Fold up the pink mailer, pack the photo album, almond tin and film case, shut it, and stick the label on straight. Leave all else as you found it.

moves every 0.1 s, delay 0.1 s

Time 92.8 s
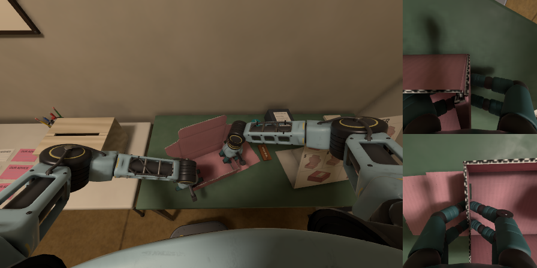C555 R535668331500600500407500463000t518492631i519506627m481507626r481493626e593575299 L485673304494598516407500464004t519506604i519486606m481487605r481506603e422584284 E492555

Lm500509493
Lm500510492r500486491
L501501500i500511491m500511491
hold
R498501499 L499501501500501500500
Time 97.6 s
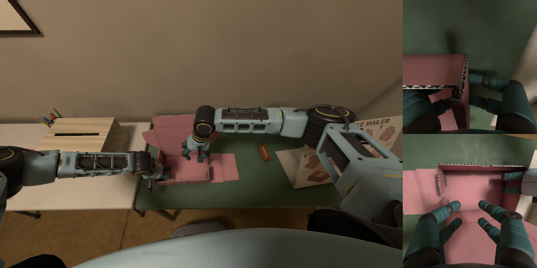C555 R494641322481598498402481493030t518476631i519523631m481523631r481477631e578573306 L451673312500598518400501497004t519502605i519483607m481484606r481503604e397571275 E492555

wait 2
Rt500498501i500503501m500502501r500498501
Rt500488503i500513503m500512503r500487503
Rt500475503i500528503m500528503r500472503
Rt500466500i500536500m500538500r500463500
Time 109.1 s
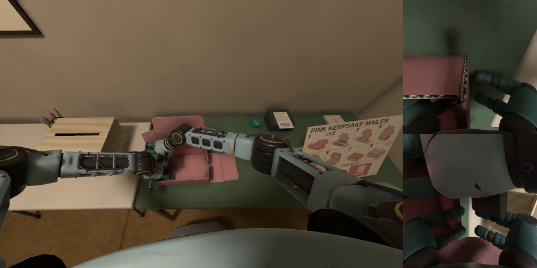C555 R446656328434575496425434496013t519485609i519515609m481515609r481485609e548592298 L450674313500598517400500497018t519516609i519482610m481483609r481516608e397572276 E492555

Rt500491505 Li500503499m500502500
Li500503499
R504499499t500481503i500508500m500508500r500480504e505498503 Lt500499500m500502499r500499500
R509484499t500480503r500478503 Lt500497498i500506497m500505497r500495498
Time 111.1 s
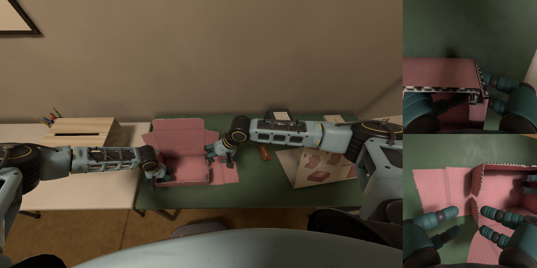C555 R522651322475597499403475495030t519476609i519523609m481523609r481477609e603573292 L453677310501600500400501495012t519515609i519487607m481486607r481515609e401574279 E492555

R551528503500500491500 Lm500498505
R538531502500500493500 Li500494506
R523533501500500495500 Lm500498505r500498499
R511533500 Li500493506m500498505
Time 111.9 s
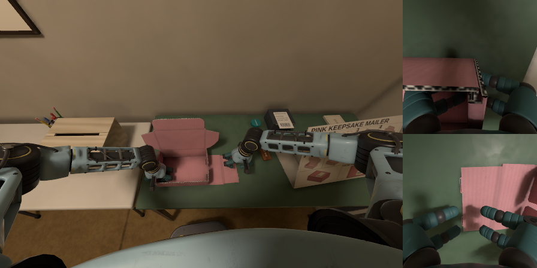C555 R541669323486599499401486495030t519476609i519523609m481523609r481477609e604576289 L453677310501600500400501495012t519515609i519487608m481486608r481515609e401574279 E492555

L499506499
Li500491506
hold
Li500491506m500496506
R498499500 Li500490507
R497500501
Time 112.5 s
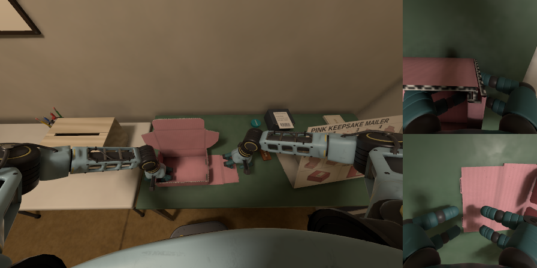C555 R541670324486599499401486495030t519476609i519523609m481523609r481477609e604576289 L453677310501600500400501495012t519514609i519487608m481486608r481515609e401574279 E492555

hold
Li500490507
Lm500496506
Li500489507
hold
R500500499
R500505494500501500500 Lm500495506
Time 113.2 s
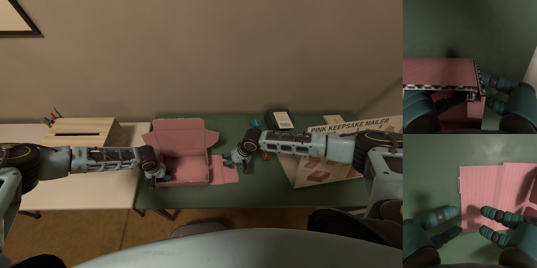C555 R540670324486599499401486495030t519476609i519523609m481523609r481477609e604577290 L453677310501600500400501495012t519514609i519486609m481486609r481514609e401574279 E492555

R500511489 Li500489507
R500514489 Lt500499500m500495507
R499514494500501500500
R499512498
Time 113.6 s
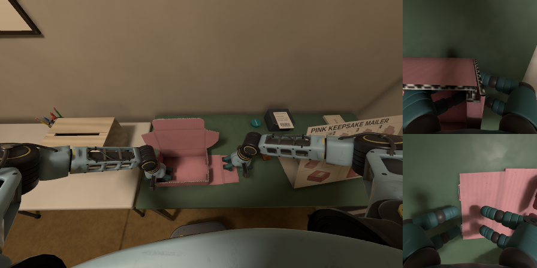C555 R540674321486599499401486496030t519476609i519523609m481523609r481477609e603578289 L453677310501600500400501495013t519514609i519485609m481486609r481514609e401574279 E492555

R498509500 Li500489507
R495505500
R492502499 Lr500499499
R491501499
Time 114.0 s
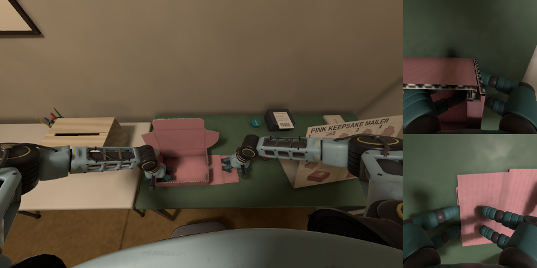C555 R539676321486599499401486496030t519476609i519523609m481523609r481477609e602580289 L453677310501600500400501495013t519514610i519485609m481486609r481514609e401574279 E492555

R492499500 Lt500500499
R494494500 Li500490507m500494506
R494489500
R493482500t500502499i500498499m500497499r500504498e502491504
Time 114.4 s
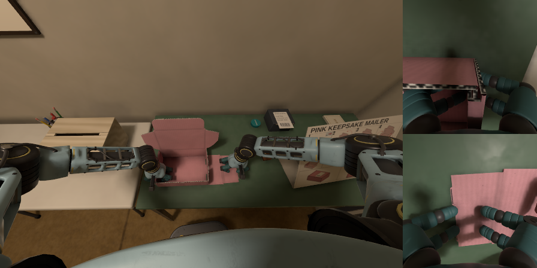C555 R537675321487599499401487496032t519475610i519523609m481523609r481475610e601580290 L452677310501600500400501495014t519515609i519485609m481486609r481514609e401574279 E492555

R490477500t500505497i500494497m500494497r500508496 Lr500499500
R485474499t500508496i500491496m500491495r500512494
R480474499i500492495m500492495r500512493 Lt500499499
R474476498t500505497i500496498m500496498r500509496 Lm500493506
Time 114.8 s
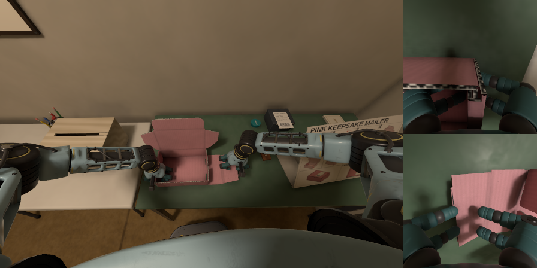C555 R534667321487599499401487496022t519478608i519516606m481516605r481478608e602576291 L452677310501600500400501495014t519515609i519485609m481486609r481515609e400574279 E492555

R473480498t500501500i500502502m500502502r500504499 Lr500499499
R487485499500500504500
R507490500500500509500t500499502i500508504m500508504r500494503
R525502500499500514500m500507503 Lt500499500m500493506
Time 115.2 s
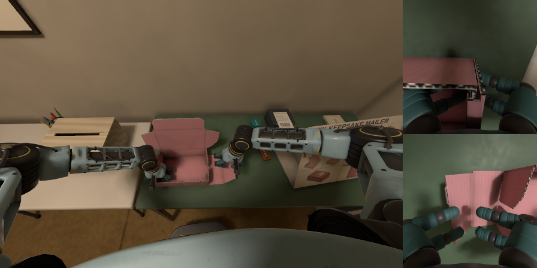C555 R531661320483599499401483496023t519478608i519518607m481518607r481482607e603575291 L453677310502600500400502495014t519515608i519485609m481486609r481514609e402574279 E492555

R532515500499500518500t500499501r500495502 Li500491507
R527527501499500516500
R516532502500500513500 Li500492507r500501500
R505530501 Lm500493505r500501500
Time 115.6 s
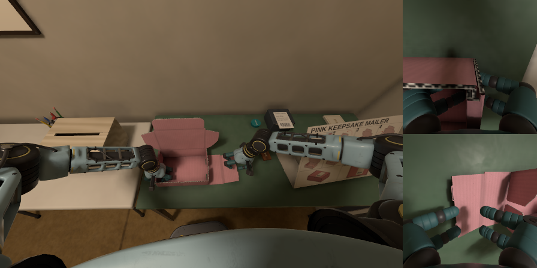C555 R538667321465594498406465496029t519477609i519523609m481523609r481477609e609575284 L452677310501600500400501495014t519514609i519485609m481486609r481514609e401574279 E492555

R498525500
R490515499
R484508499 Li500492507r500499500
R480502499501500498500
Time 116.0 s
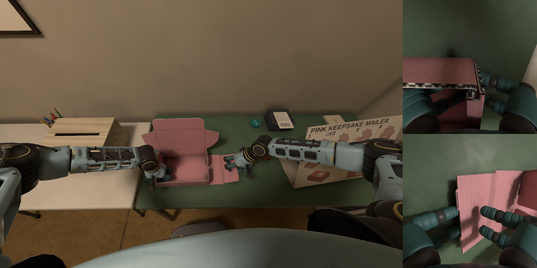C555 R536674321463593498407463496029t519477609i519523609m481523609r481477609e607579285 L452677310501600500400501495014t519514609i519485609m481486609r481515609e401574279 E492555

R479500499501500496500
R481493499500500493500 Li500493507
R485486500500500490500e489496514
R487476500500500489500
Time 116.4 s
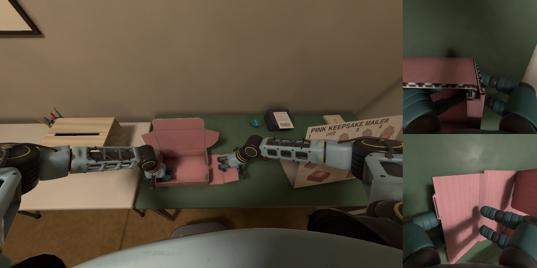C555 R530673320469595498405469496029t519477609i519523609m481523609r481477609e603580288 L453677310501600500400501495014t519514609i519485609m481486609r481515609e401574279 E492555

R486468500501500489500
R478460499501500490500
R468455499500500492500r500501500 Lt500499500
R456455498500500497500
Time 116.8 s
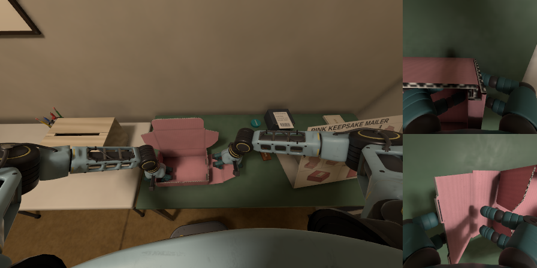C555 R524661320480598499402480496030t519477609i519523609m481523609r481476609e600577293 L452677310501600500400501494014t519514609i519485609m481486609r481515609e401574279 E492555

R447460498499500503500
R442470497499500507500 Li500494507
R442482498499500509500e468505517
R447494497500500508500
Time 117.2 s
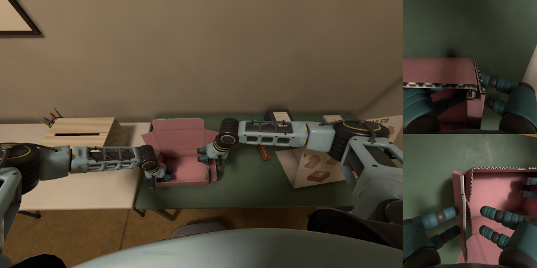C555 R506650320476597498403475496030t519477609i519523609m481523609r481477609e590577300 L453677310501600500400501494013t519514609i519485609m481486609r481515609e401574279 E492555

R455502497500500507500r500501500 Lt501500500m500492505
R471505498
R488502499 Li500494506
R509490500500500500500
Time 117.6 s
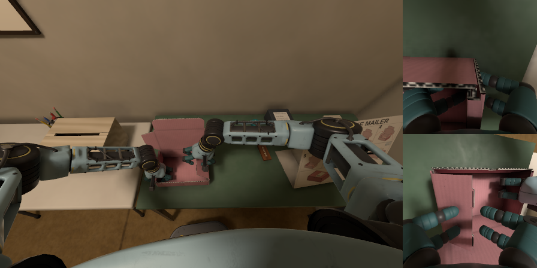C555 R494650319470595498405470496030t519477609i519523609m481523609r481477609e583580302 L453677310501600500400501494014t519515609i519485609m481485609r481515609e401574279 E492555

R524478501500500497500
R529471501500500493500r500501500 Li500495506
R526470501500500491500 Lt499500500
R517479501500500492500
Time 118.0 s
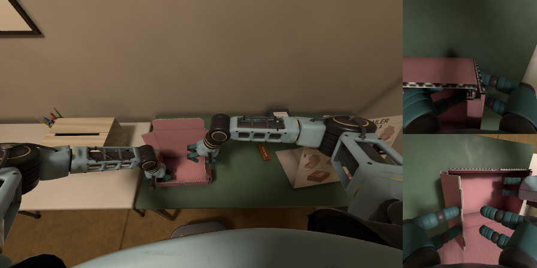C555 R502642319475597499403475496029t519477609i519523609m481523609r481477609e589575302 L453677310501600500400501494014t519515609i519485609m481485609r481515609e401574279 E492555

hold
hold
Rr500499500
hold
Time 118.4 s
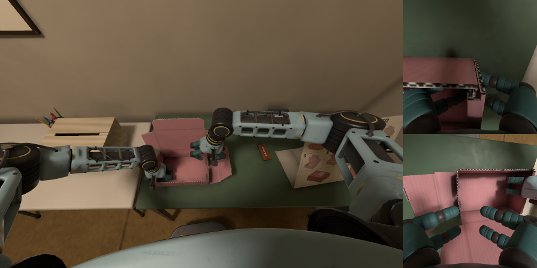C555 R505639319479598499402479496029t519477609i519523609m481523609r481477609e589573302 L453677310501600500400501494014t519515609i519485609m481485609r481515609e401574279 E492555

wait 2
R522501500500500504500t500496502i500504502m500504502r500496502
R544502501500500508500t500496503i500505503m500505503r500496503 Li500496506
R563503501500500510500
R568503501500500511500m500502501 Lt500499499
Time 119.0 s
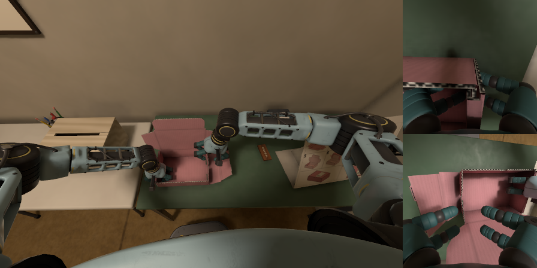C555 R513640319474597499403474496036t519474611i519526611m481526611r481474611e602571295 L453677310502600500400502494014t519515609i519485609m481485609r481515609e402574279 E492555

R568504501499500511500 Lm500493504
R565506501499500511500
R557514501499499512500
R548523501499500513500
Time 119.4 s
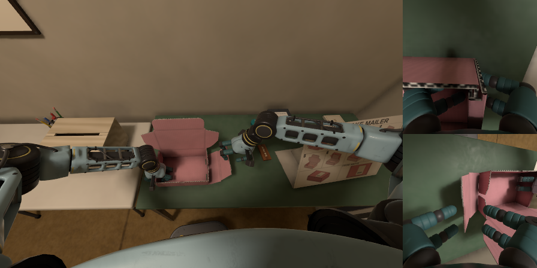C555 R535641320462592498408461496038t519473612i519527612m481527612r481473612e617565278 L453677310501600500400501494013t519515609i519485609m481485609r481515609e401574279 E492555

R534529501499500512500
R521531501500500511500
R510531501500500509500
R503528500500500507500
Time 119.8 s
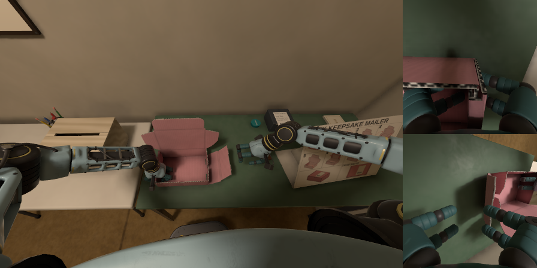C555 R546650320449586497414448497038t519473612i519527612m481527612r481473612e619566273 L452677310501600500400501494013t519515609i519486609m481485609r481515609e401574279 E492555

R500519500 Lm500494504
hold
hold
Lt500498499m500495504
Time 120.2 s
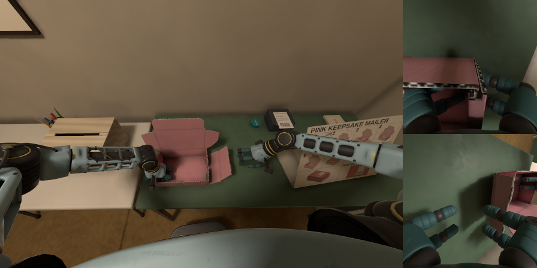C555 R547656320444583497417444497038t519473612i519527612m481527612r481473612e618568274 L453677310501600500400501494013t519515609i519486609m481485609r481515609e401574279 E492555

Li500495505
R500500500
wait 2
R491503499e497501506 Lm500496505
R482507499e494505509
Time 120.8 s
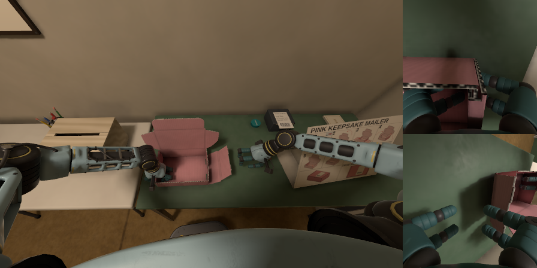C555 R546657320445583497417445497038t519473612i519527612m481527612r481473612e618568274 L452677310501600500400501495013t519515609i519485609m481485609r481515609e401574279 E492555

R476510499e491508512
R475510499e490510512
R479508499
R483504499500500501500
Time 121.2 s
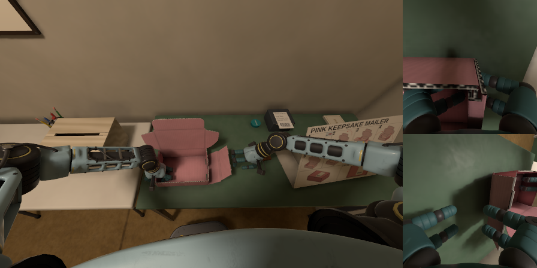C555 R539660320445583497417444497038t519473612i519527612m481527612r481473612e615571278 L453677310501600500400501495013t519515609i519485609m481485609r481515609e401574279 E492555

R482497499500500504500 Lm500496505
R476491499500500507500
R466484498500500507500
R459480498
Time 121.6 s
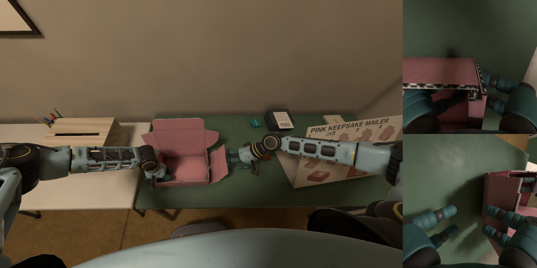C555 R531658320440580497420440497038t519473612i519527612m481527612r481473612e613573280 L452677310501600500400501495013t519515609i519485609m481485609r481515609e401574279 E492555

R454479498500500500500
R453483498500500496500 Lm500497505
R453489498501500495500e477505526
R456495498501501494500
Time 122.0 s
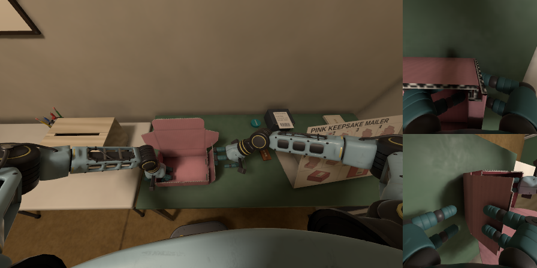C555 R516652319441581497419441497038t519473612i519527612m481527612r481473612e608575286 L453677310501600500400501495013t519515609i519486609m481485609r481515609e401574279 E492555

R463502499501501494500
R471508499500500494500 Lr500499500
R480513499500500491500
R486515499501500488500
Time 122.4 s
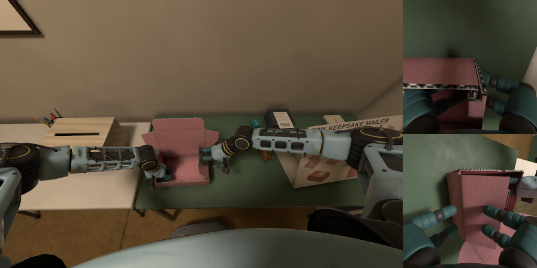C555 R505654319448585497415447497038t519473612i519527611m481527611r481473612e599577293 L453676310501600500400501495013t519515609i519486609m481485609r481515609e401574279 E492555

R491515499501500485500m500501501
R494516499501500483500
R497516500501500483500i500501501m500501501
R499517500501500483500m500501501
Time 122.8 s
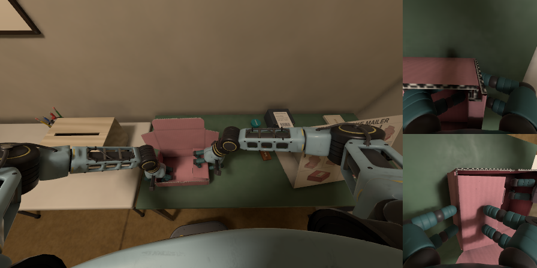C555 R503659319463593498407463496038t519473612i519527612m481527611r481473612e591579298 L453676310501600500400501495013t519515609i519486609m481485609r481515609e401574279 E492555

R500517500501500481500
R501518500501500479500m500501501
R503518500501500477500
R505518500501500477500
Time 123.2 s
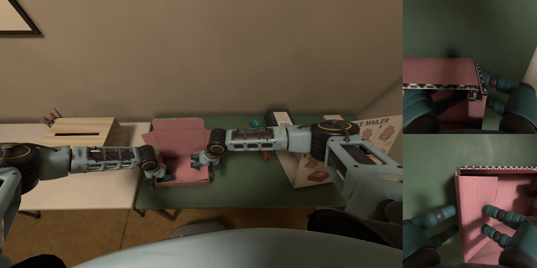C555 R504665319485599499401485496039t519473612i519528612m481528612r481473612e581581302 L453676310501600500400501495013t519515609i519486609m481485609r481515609e401574279 E492555

R504513500501500483500 Lm500498504
hold
Ri500499500
Lr500498499
